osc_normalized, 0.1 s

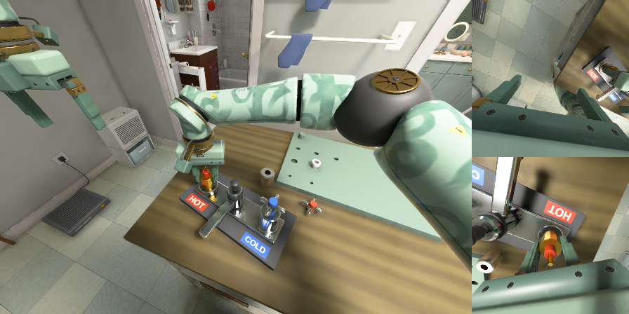R 465 116 86, 0 0 -100, -10 99 0, 39. L 435 369 273, 0 0 -100, 0 -100 0, 110. Base. Camera 180 7 441, 73 6 -69, 8 -100 0

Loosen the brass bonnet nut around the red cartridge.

[0.000, -0.002, 0.001, 0.000, 0.002, 0.062, 0.10, 0.000, 0.000, 0.000, 0.000, 0.000, 0.000, -1.00, 0.000, 0.000, 0.000]
